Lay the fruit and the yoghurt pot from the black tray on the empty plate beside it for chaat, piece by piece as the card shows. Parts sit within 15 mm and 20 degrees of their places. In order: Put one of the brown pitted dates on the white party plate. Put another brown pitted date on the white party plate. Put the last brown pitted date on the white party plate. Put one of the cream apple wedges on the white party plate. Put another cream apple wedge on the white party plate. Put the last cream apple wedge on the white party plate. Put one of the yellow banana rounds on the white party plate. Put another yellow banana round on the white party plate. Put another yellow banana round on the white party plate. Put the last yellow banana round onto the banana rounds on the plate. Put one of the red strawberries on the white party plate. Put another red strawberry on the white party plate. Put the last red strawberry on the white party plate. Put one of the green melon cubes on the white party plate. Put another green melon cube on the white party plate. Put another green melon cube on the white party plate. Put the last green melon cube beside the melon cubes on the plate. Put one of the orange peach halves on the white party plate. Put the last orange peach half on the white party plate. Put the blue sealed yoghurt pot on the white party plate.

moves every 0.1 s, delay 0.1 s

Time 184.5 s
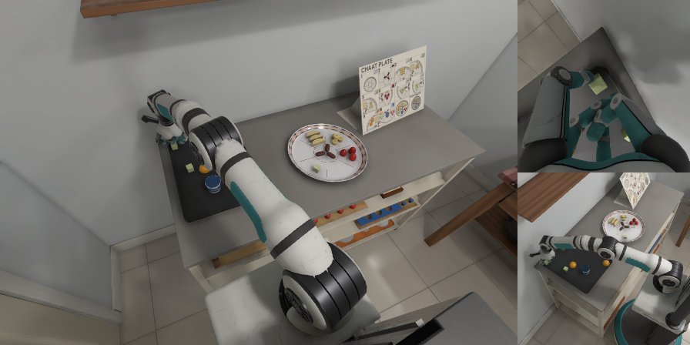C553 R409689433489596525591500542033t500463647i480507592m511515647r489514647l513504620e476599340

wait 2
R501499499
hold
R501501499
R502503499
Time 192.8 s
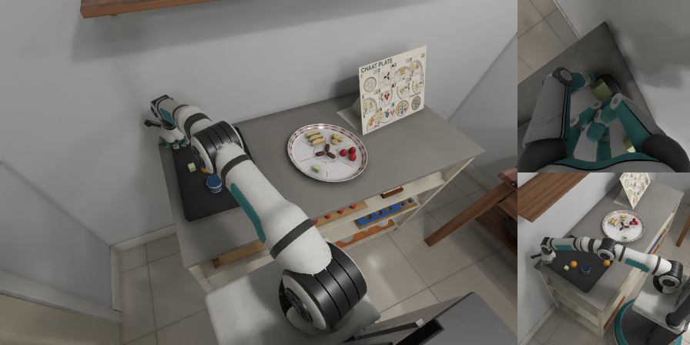C553 R409695434488596525590500544032t500465647i480507592m510515647r490515647l513504620e476604341

Rt500504498
Rt500503498m497495500r503495500
Rt500513499
Rm497495500r503495500
Rm497496499r503496499
Rm496494498r503495499
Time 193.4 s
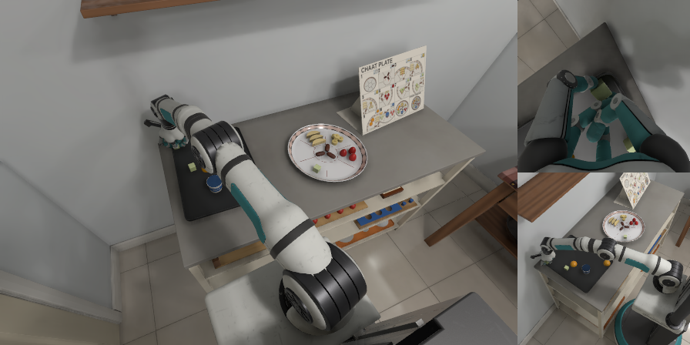C553 R409695434488596525590500544022t500472646i480507592m508512647r492511647l513504620e476603341

Rm496494498r504494498
Rm496493498r504493498
R502501500500500500500m495492496r505492496
Rm494491494r506491494
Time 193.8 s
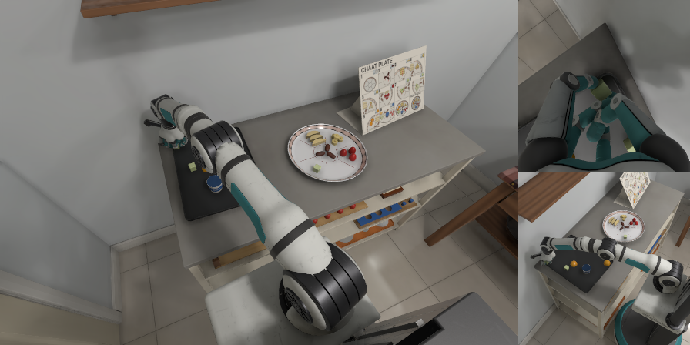C553 R409694434488596525590500544019t500473648i480507592m507510648r493510648l513504620e476603341

R502501499m494491494
hold
hold
R502495499
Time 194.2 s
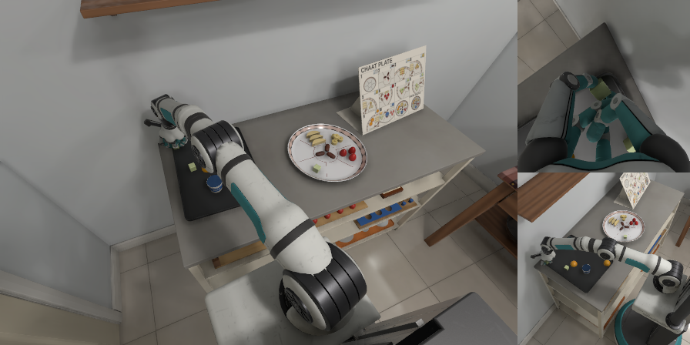C553 R409694434488596525590500544017t500472648i480507592m507508648r493508647l513504620e476603341

R502487499
R501476499m498500499r501501499
R503468499m498501498r502501499
R514467497500498500500m497502498r502501498
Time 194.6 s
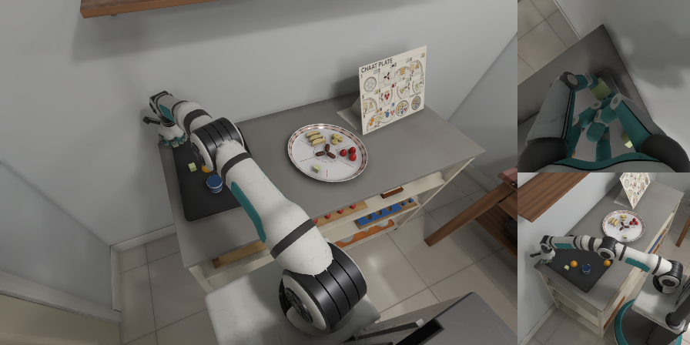C553 R409689434488596525590500544018t500471648i480507592m507508648r493508647l513504620e477600340

R529472494500497500500m497499497r504498497
R542481492500497500500m495494496r505495496
R551491490500496500500m495491496r506491495
R554497490500495500500
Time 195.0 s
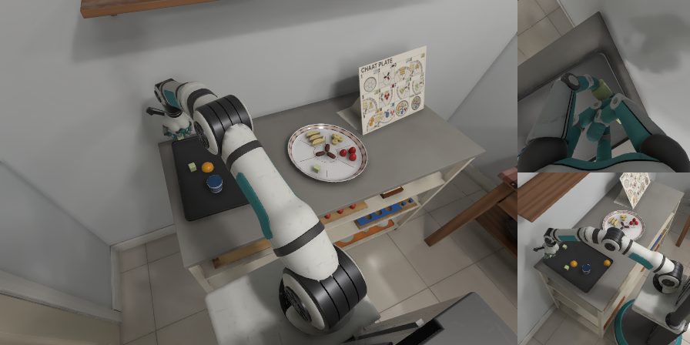C553 R420678432487596525588500547019t500474647i480507592m507512647r493512647l513504620e483582338

R554498490499495500500
R555499489499495500500m499497500r501498500
R555499489500495500500m498496499r501497500
R554499490500495499500m497495497r502495499
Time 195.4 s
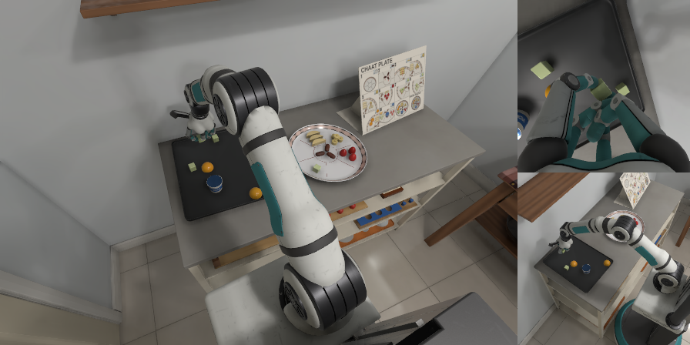C553 R444677427485596523584500554018t500473648i480507592m507510648r493510647l513504620e496566334

R554499490499494499500m495492495r503493497
R554499490499494500500r504491495
R554499490500495500500m495491494
R554499490500495500500
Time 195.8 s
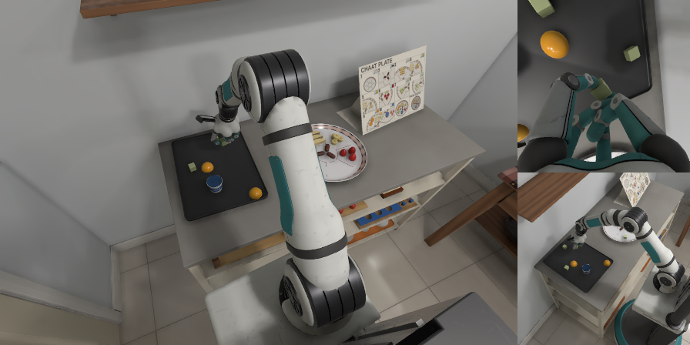C553 R465677424483596522580500561018t500473648i480507592m507510648r493509648l513504620e507557331

R554499490500494500500
R554499489499494499500
R554499489499494499500
R554499490500494500500
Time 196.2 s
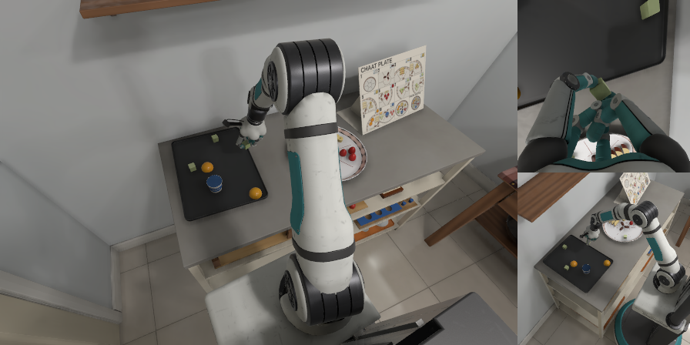C553 R492677419481596520573500568017t500471648i480507592m506508647r493508647l513504620e518552328

R554499490500495500500
R554499489500495499500
R553499489500495499500
R553500490500495500500
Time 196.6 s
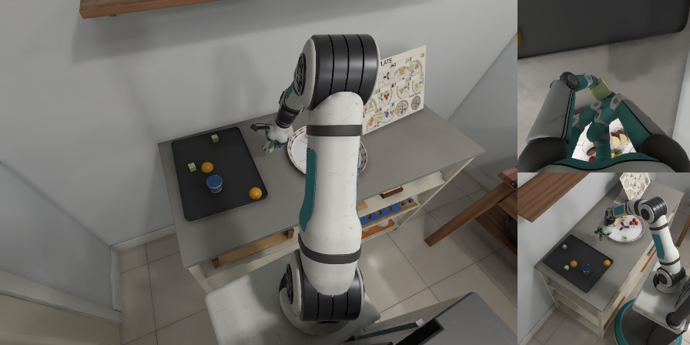C553 R512677415479596519568500573017t500471648i480507592m506508647r493508647l513504620e528549326

R553500490500495500500
R553502489499495499500
R551507489499495499500
R542517491500496500500
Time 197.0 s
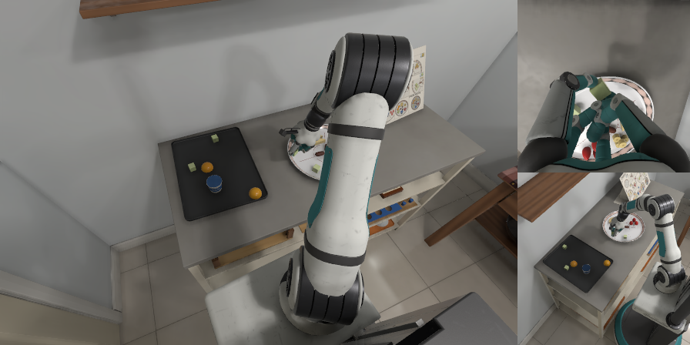C553 R539678410478596517561500579017t500471648i480507592m506508647r493508647l513504620e538549325

R531526494500497500500
R516529497
R504527498
R500520499
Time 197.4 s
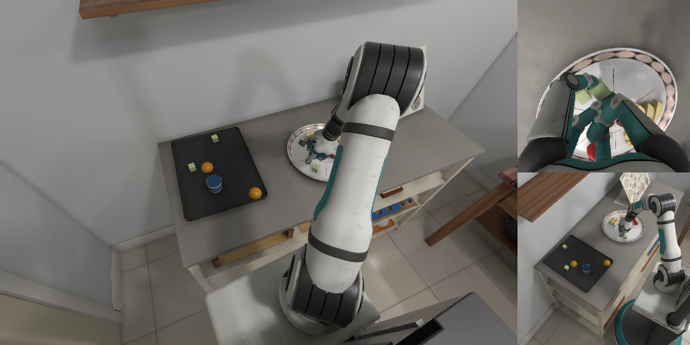C553 R553688407477596515557501582017t500471648i480507592m506508647r493508647l513504620e546555330

R500512499
hold
R500500499
hold
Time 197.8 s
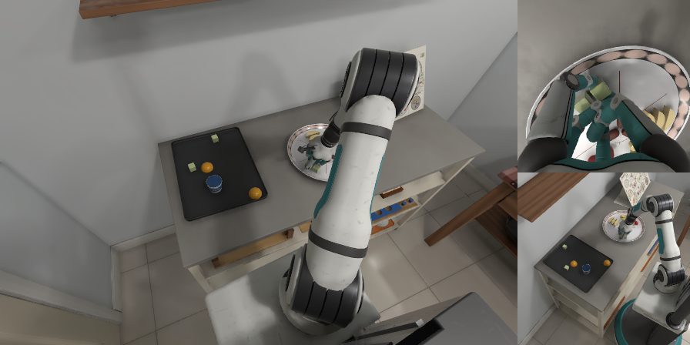C553 R553694407477596515557501582017t500471648i480507592m506508647r493508647l513504620e547558333

hold
hold
Rt500490499m504505501r497505501
Rt500489499
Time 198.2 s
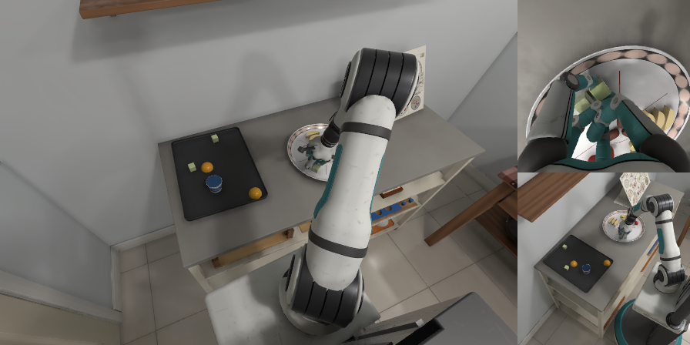C553 R553695407477596515557501582017t500471648i480507592m506508647r493508647l513504620e547558333

Rt500489499m503505500r497506500
Rt500497498m503505500r497505500
Rt500504498m501503500
Rt500507498m501502500r499502499
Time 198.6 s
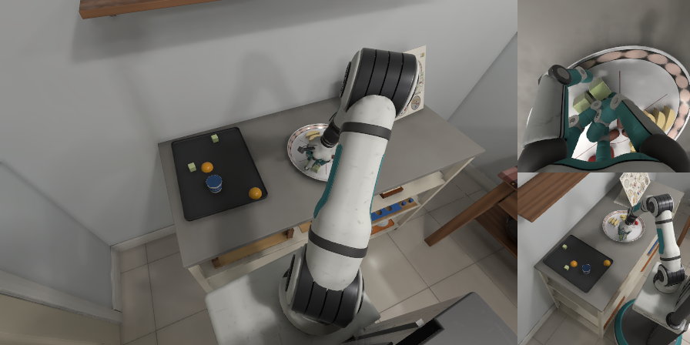C553 R553695407477596515557500582033t500461646i480507592m510514647r489514647l513504620e547558333

hold
Rt500502500
Rt500500501
Rt500498502
Rt500499501
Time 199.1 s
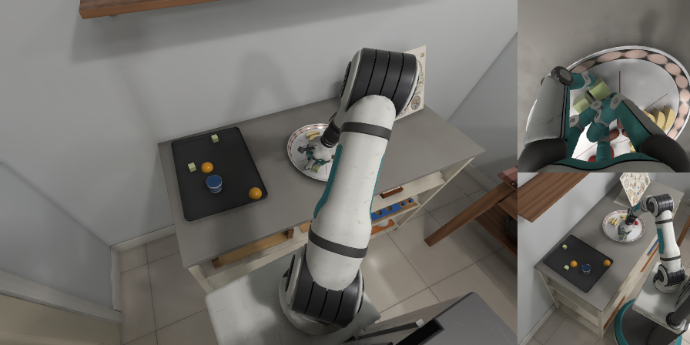C553 R553695407477596516557500582032t500465646i480507592m511515647r489515646l513504620e547558333

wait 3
R499499498
R498500498
hold
R500499499
hold
hold
R500493499
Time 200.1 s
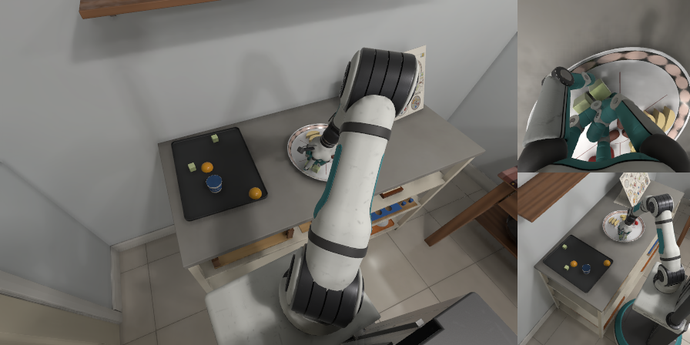C553 R552695407477596516557500582032t500465646i480507592m511515647r489515646l513504620e547558333

R500485499
R500476499
R497471499
R486471504500502500500
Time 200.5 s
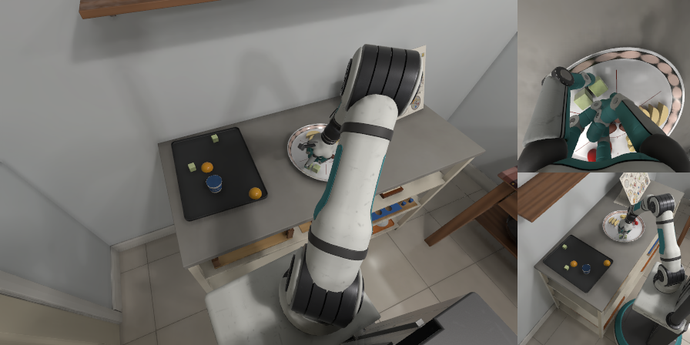C553 R553689407477596516557500582032t500465646i480507592m511515647r489515646l513504620e546555330

R473476509500504499500
R460486514500505499500
R452494517499506499500
R449498518499507499500
